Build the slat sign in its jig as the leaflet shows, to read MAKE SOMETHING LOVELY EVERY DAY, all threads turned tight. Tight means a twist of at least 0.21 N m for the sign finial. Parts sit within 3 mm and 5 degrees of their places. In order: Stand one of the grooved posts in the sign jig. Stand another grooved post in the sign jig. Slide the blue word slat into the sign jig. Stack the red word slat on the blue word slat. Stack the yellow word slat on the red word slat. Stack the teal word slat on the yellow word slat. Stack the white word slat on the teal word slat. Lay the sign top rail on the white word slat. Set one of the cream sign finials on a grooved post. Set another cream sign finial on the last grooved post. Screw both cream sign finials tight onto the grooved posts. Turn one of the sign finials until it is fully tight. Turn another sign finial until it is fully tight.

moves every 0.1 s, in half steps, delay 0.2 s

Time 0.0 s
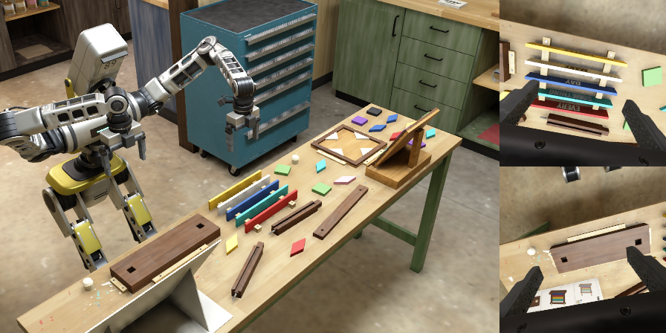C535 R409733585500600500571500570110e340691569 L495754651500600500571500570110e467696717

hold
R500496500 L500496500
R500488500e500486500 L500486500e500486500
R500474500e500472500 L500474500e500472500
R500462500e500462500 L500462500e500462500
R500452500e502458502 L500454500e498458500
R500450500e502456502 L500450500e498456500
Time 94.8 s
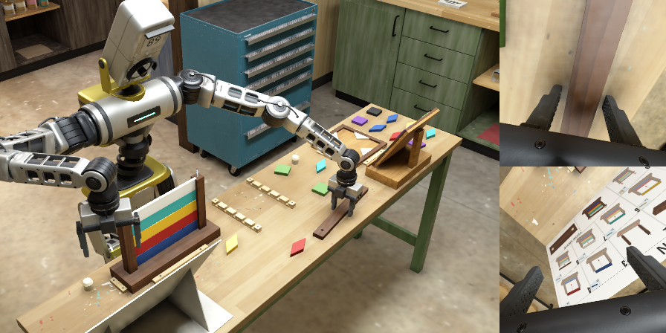C535 R418730492500600500596500527110e349678510 L583809627500600500581500441047e522723652

L500500500500500500490
L500500500500500500490
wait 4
L500476500
L496448498e512450536
L483420494
L463406486
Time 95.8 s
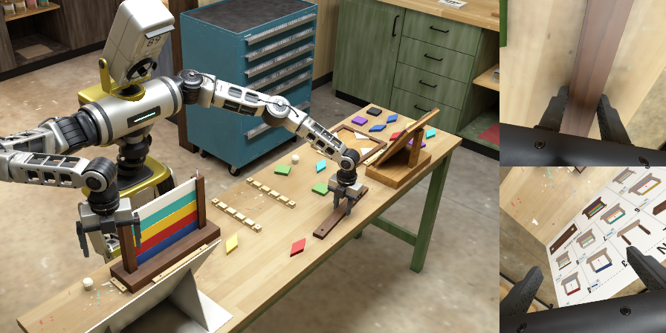C535 R418730492500600500596500527110e349678510 L583807626500600500581500441038e523721653

L440410477
L419426467
L402436461500502502500
L390440457e487466541
L386440455500502502500e491468527
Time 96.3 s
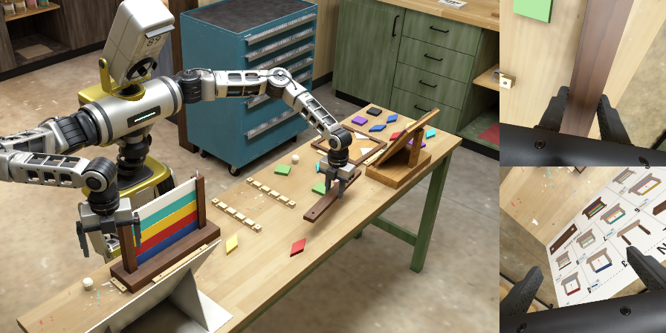C535 R418730492500600500596500527110e349678510 L570785622501600500581499441038e524704671

L387440453
L386442455500502502500
L386442455
L386440455502502502500
L387440453502504500500e508472467
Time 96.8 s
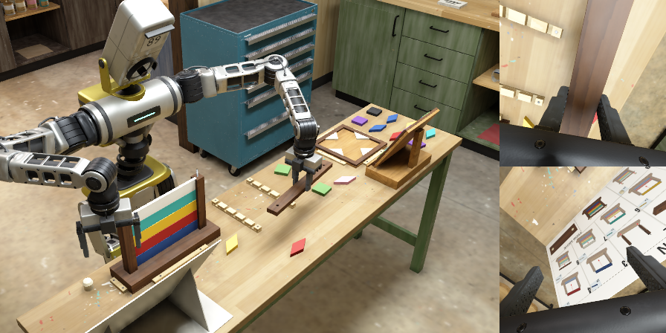C535 R418730492500600500596500527110e349678510 L540769610500600499580499440038e522697678

L387440453e509468457
L387440453500502502500e508464447
L385442453e506460432
L385442453500502502500e501456420
L385440453e496452413
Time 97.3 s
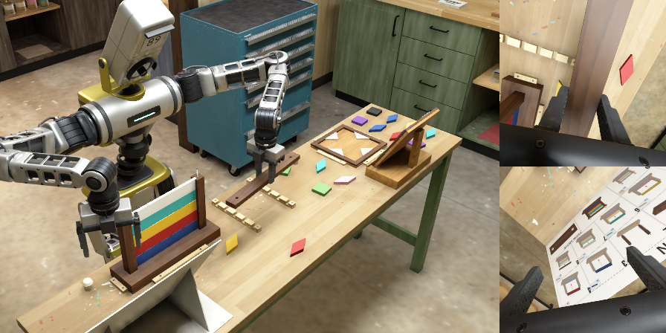C535 R418730492500600500596500527110e349678510 L510753599501600499579499438038e523689669

L385440453500504502500e487448404
L383446452e477448399
L379454450500504502500e466450391
L375462452500504502500e454454388
L373470451500506502500e442460387
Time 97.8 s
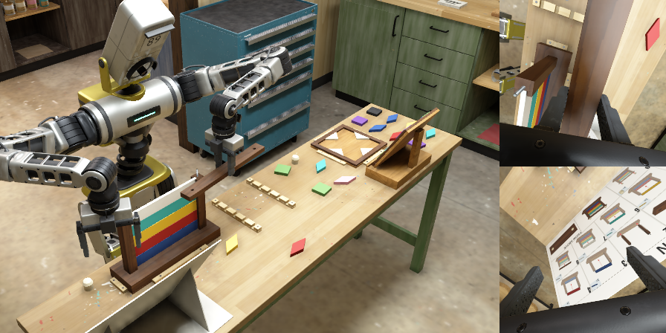C535 R418730492500600500596500527110e349678510 L479738587501600500577499437038e520676646

L376480456500506502500e434468392
L382490458500506502500e431478402
L401506465500506502500e437490418
L423524473500506502500e449502436
L454534483
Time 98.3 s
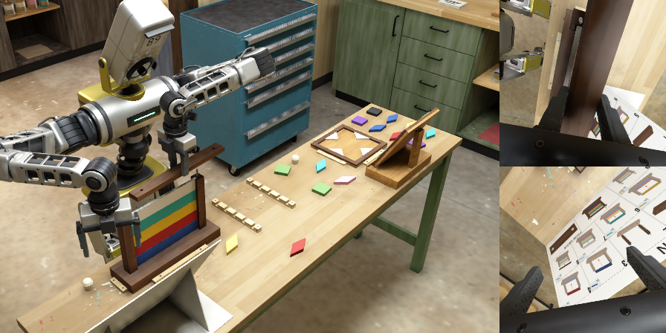C535 R418730492500600500596500527110e349678510 L446732576501600500574499433038e504666617

L481538492
L494528497
L498514500
L498506500
L500502500
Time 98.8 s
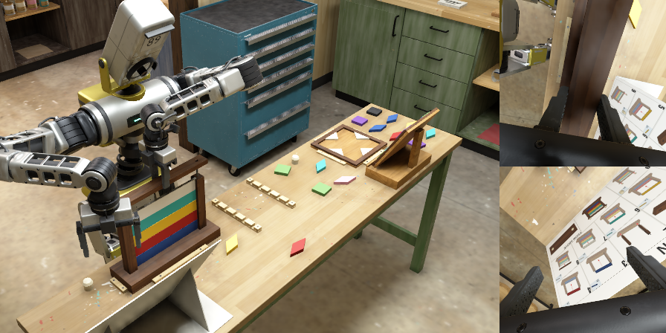C535 R418730492500600500596500527110e349678510 L436740572500600500573500431038e497668607

hold
hold
L500504500
L502510500
L502514500
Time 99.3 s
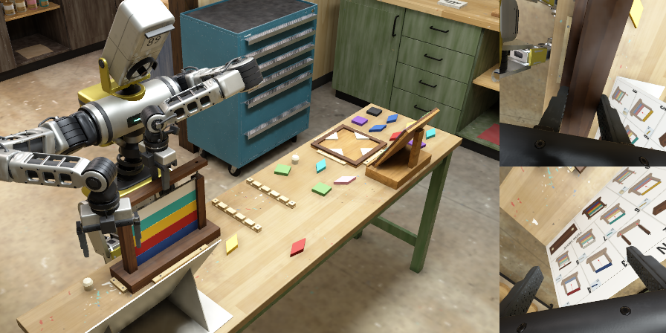C535 R418730492500600500596500527110e349678510 L436740572500600500573500431038e497669606

L500514500
L498516500
L500518500
L500520500
L500520500
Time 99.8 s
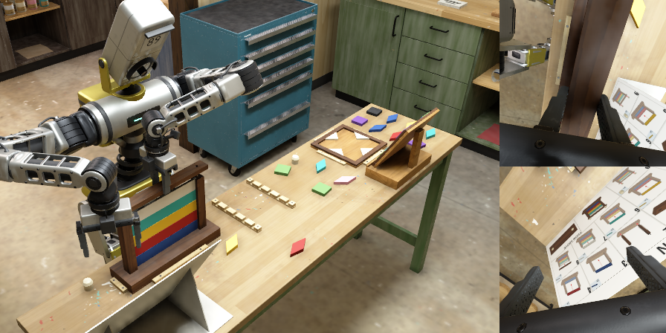C535 R418730492500600500596500527110e349678510 L436745572500600500573500431038e497670605

L500518500
L500516500
L500510500
hold
hold
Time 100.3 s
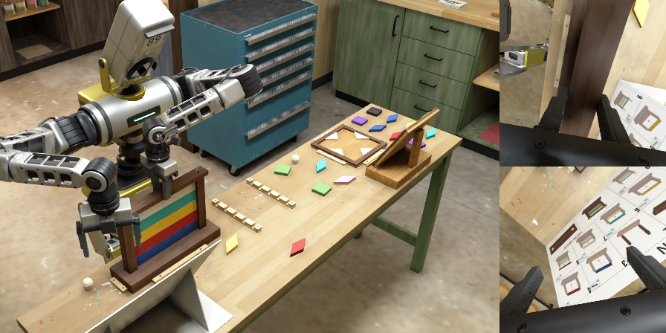C535 R418730492500600500596500527110e349678510 L436750572500600500573500431038e497673604

L500500500
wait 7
L500500500500500500518
hold
hold
hold
hold
hold
L500486500
L500468502
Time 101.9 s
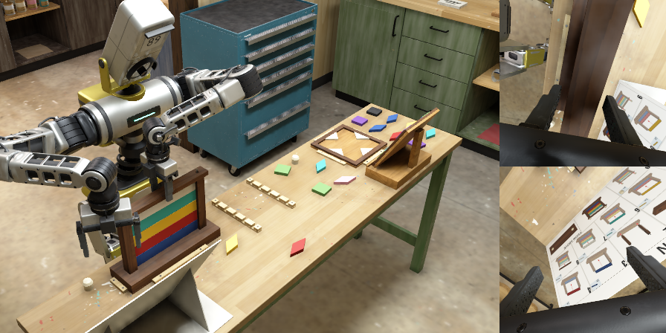C535 R418730492500600500596500527110e349678510 L436750572500600500573500431056e497673604

L500454500
L500450500
L500456500
L500466500
L500480500
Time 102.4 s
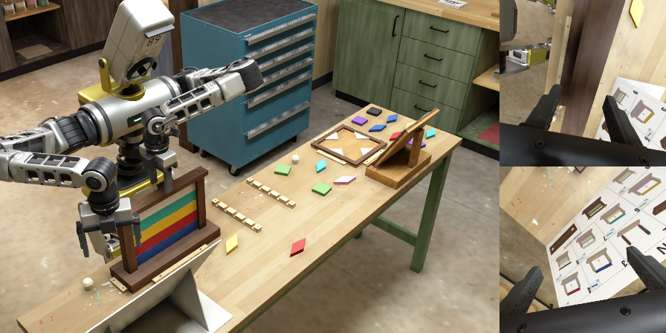C535 R418730492500600500596500527110e349678510 L436741572500600500573500431056e497669606

hold
hold
hold
B496500501
B486500502
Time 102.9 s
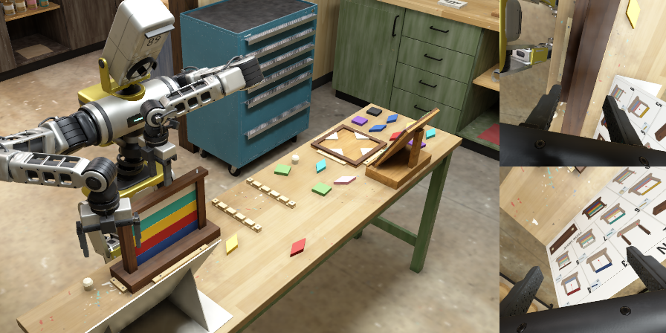C535 R418730492500600500596500527110e349678510 L436736572500600500573500431056e497668608

B471500504
B457500506
B447500507
B442499508
B442499508
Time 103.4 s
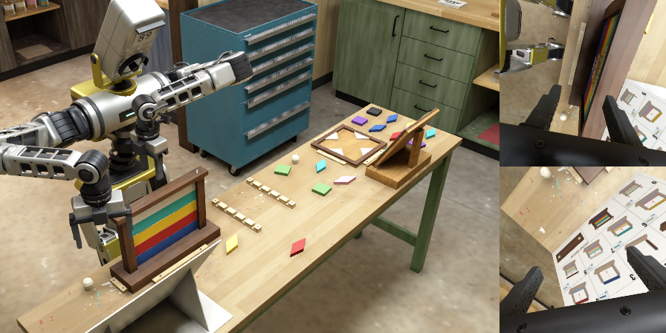C535 R410730502499600500596500529110e342678517 L427736583500600500574500432056e490668616

B446500507
B454500506
B465500505
B480500503
hold
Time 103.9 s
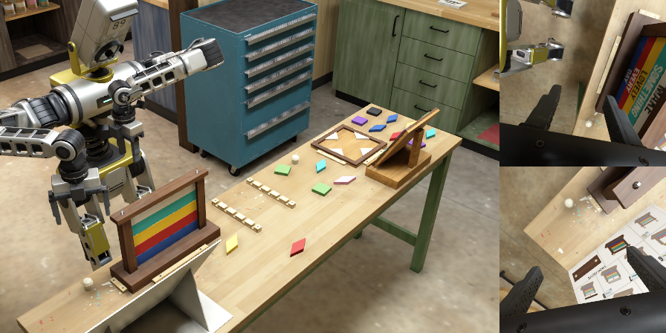C535 R393729523500600500595500531110e324678537 L407736604500600500575500434056e469668640

hold
hold
hold
hold
hold
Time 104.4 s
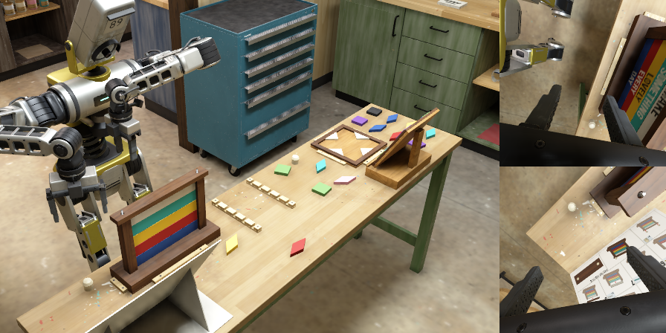C535 R391730525500600500595500531110e321678540 L405736605500600500576500435056e465668643

hold
L519506510500492500500
L544510521500482500500
L571518534500470500500
L590524542500460500500
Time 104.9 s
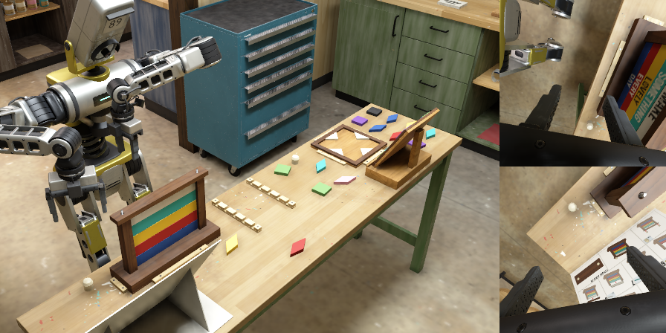C535 R391730525500600500595500531110e321678540 L408737607500600500578500438056e466668645

L603526548500456500500e559512597
L611528553500452500500e554516611
L614528555500450500500e545522618
L614528555502450498500
L614528557502450498500
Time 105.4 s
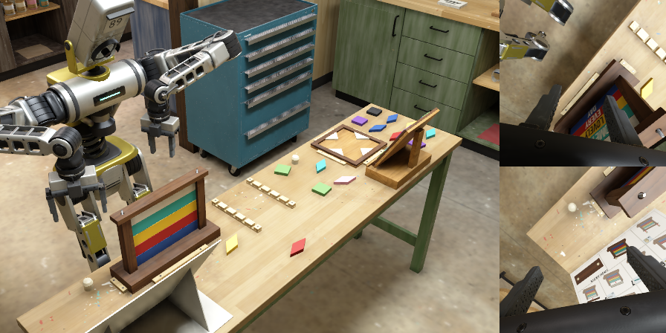C535 R391730525500600500595500531110e321678540 L434744619499600499596500473056e481672667

L612530559500448500500
L610532563500446498500
L607534567502444498500e494536606
L605536570502440498500e485536599
L600536574500436498500e477538592
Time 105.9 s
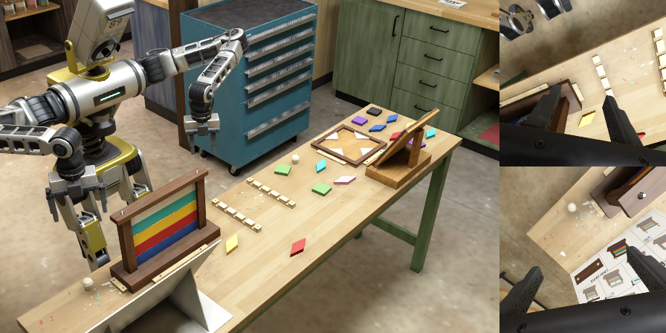C535 R391730525500600500595500531110e321678540 L465752635500600500598500522056e488682699

L598538580500434498500
L595538581500434498500
L593540583502434500500
L595540583502434500500
L595540583500436498500
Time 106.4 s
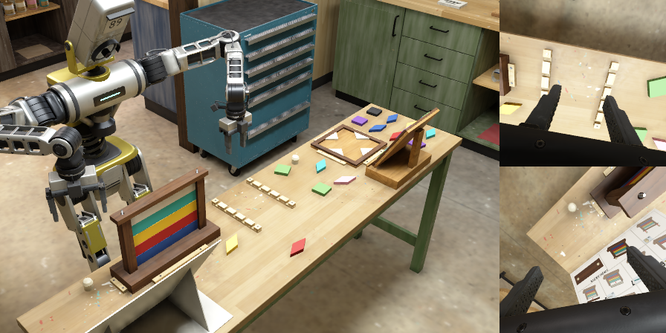C535 R391730525500600500595500531110e321678540 L491762656500600499568501573056e482693724

L593538583500438498497
L591538583500440498497
L591538583500442498500
L593538585502442498500
L591536583502444500500
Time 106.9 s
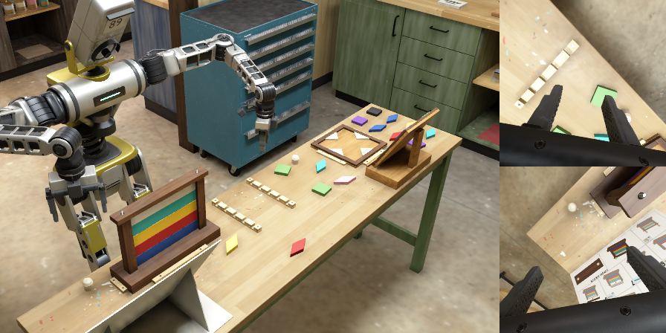C535 R391730525500600500595500531110e321678540 L516773678500600500516501599053e476700735

L589536581500446500500
L586536576500448498497
L573540565500456498500
L557544547500466498500
L533546526500480498500
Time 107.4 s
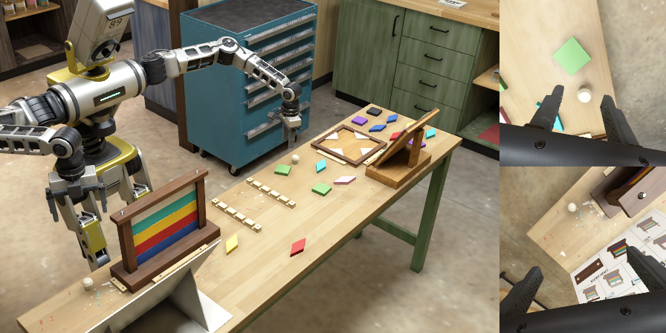C535 R391730525500600500595500531110e321678540 L540784700499600500465500594050e479702730

L515542508500492498500
L506526501
hold
hold
L500500498
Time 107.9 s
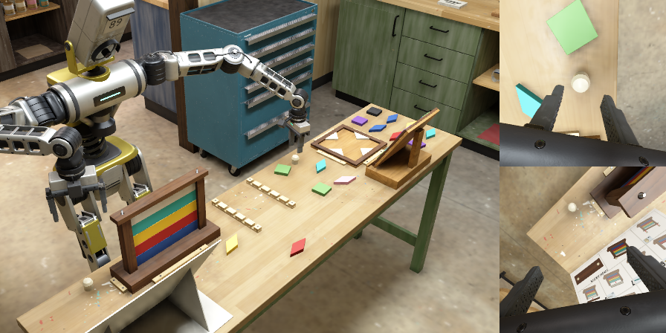C535 R391730525500600500595500531110e321678540 L546793706500600500453500588050e484706721

L500504498
L502522496
L502542496
L502554496
L500554500
L500544500
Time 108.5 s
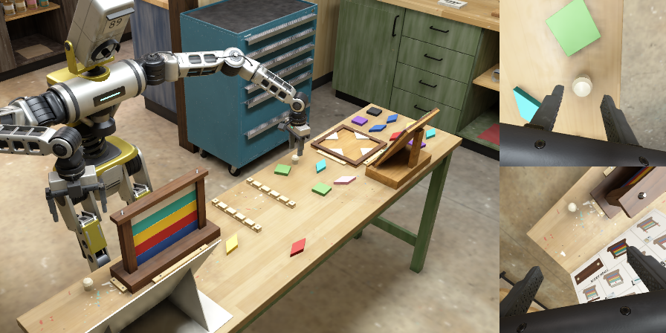C535 R391730525500600500595500531110e321678540 L547798705500600500453500588050e485709719

L500532500
L500516500
hold
L502500500
L500500500500500500471
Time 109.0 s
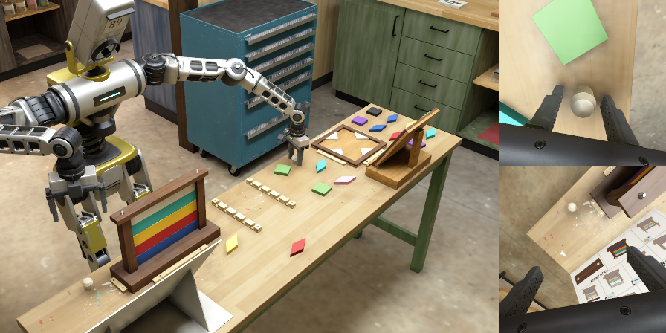C535 R391730525500600500595500531110e321678540 L547808705500600500453500588050e486715713

hold
L500500500
hold
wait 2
L500476500
L498450498e495458526
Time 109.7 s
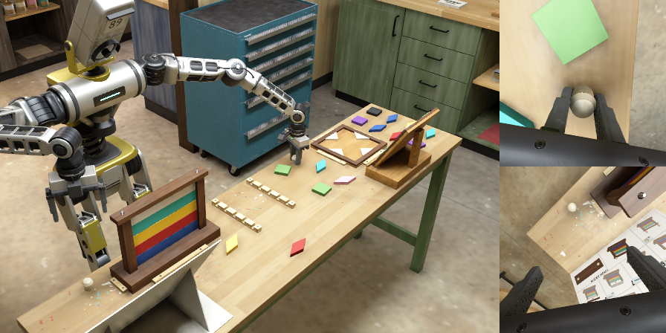C535 R391730525500600500595500531110e321678540 L547808705500600500453500588029e486716713

L489424489
L477410471500498500500
L459412449
L445422431500498502500
L435434418500496502500
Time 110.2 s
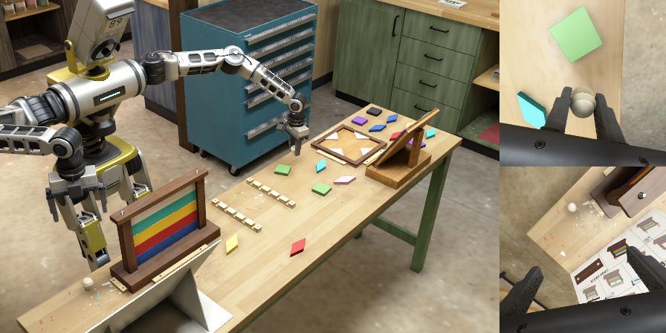C535 R391730525500600500595500531110e321678540 L544791700501600500453500588029e482703725

L430440410
L426442407500496500500
L426442407500496502500
L428444407500496502500
L428444407
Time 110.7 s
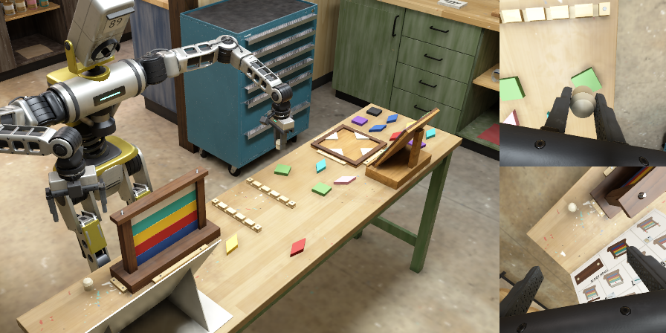C535 R391730525500600500595500531110e321678540 L527775680501600500450501587029e479700730

L426442407500496502500
L426442407500496502500
L428444407500496502500e524466446
L428444407e526464434
L428442409500496500500e522462430
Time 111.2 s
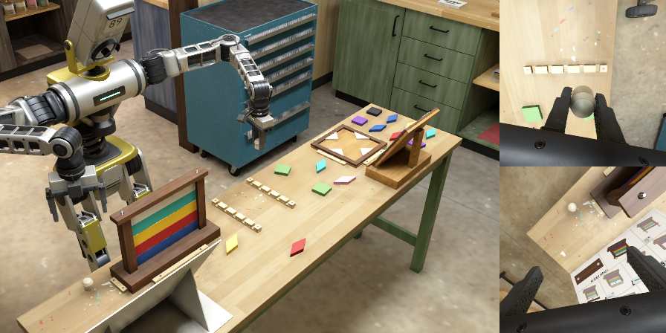C535 R391730525500600500595500531110e321678540 L507759655501600500447500585029e483696723

L428442409
L428442409500496502500
L428442407500496502500
L428444407
L428442409498498500500e493456405
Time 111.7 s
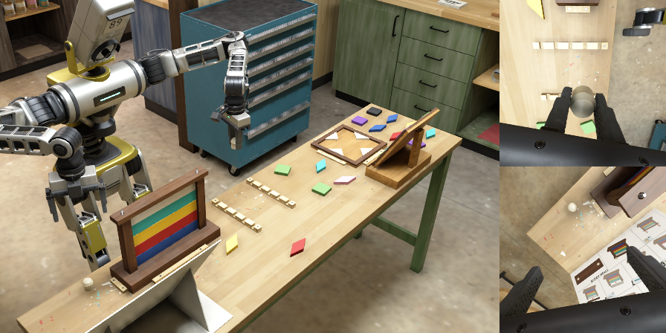C535 R391730525500600500595500531110e321678540 L487743631500600500444500583029e488686703

L430444410498496500500e481448405
L432448412e471448404
L438470423500496500500
L449494436
L470518462
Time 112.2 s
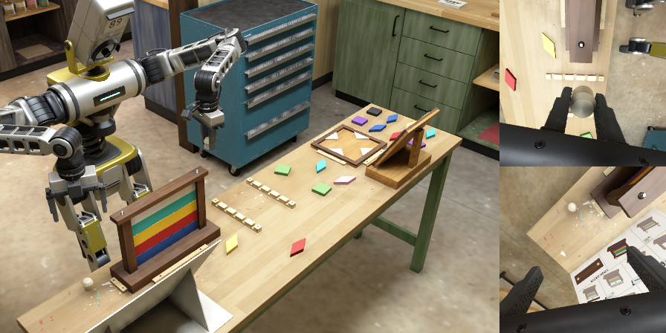C535 R391730525500600500595500531110e321678540 L467728606500600501442500581029e484673676

L490528485
L500524498
L500514500
L500506500
hold
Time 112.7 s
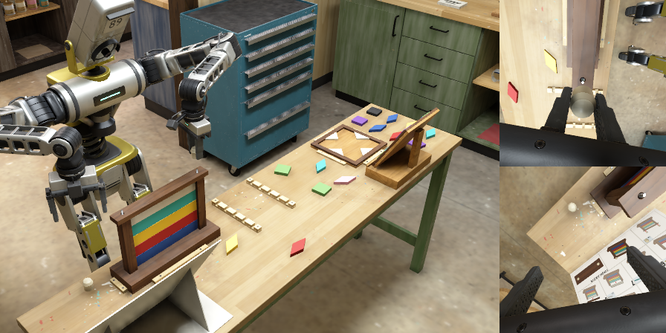C535 R391730525500600500595500531110e321678540 L460731597500600500441500581029e482673666

hold
hold
L500512500
L502524502
L502532502
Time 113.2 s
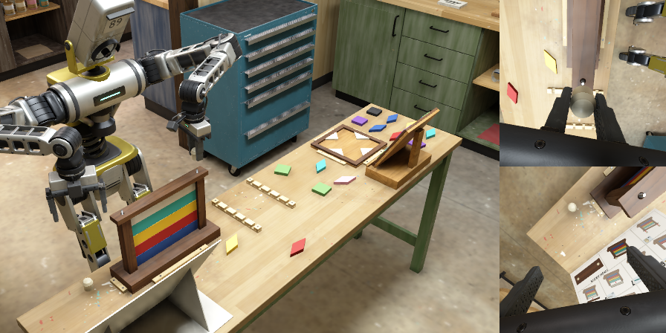C535 R391730525500600500595500531110e321678540 L460732597500600500441500581029e482674666

L500534500
L500530500
L500526500e500504498
L500522500
L500516500
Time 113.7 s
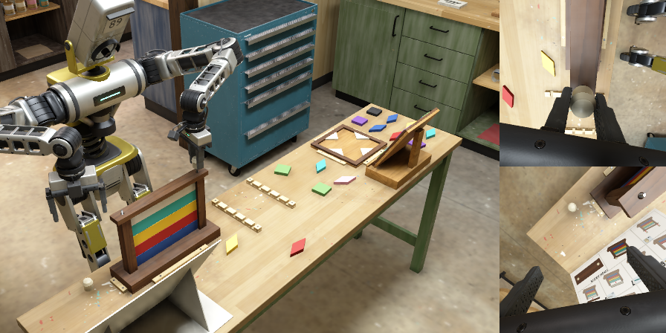C535 R391730525500600500595500531110e321678540 L460741598500600500441500581029e483677665

hold
L500502500
hold
hold
R493520505500494500500
R485544510500486500500
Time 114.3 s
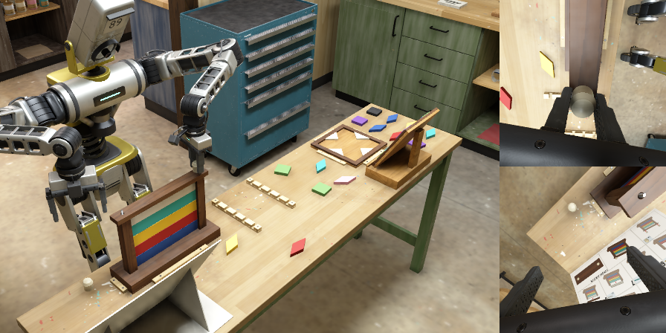C535 R391730525500600500595500531110e321678540 L460743598500600500441500581029e483678665

R474568515500480500500
R470580519500476500500
R469586523502472498500
R469586525502468496492
R471586527502466496500e463552506
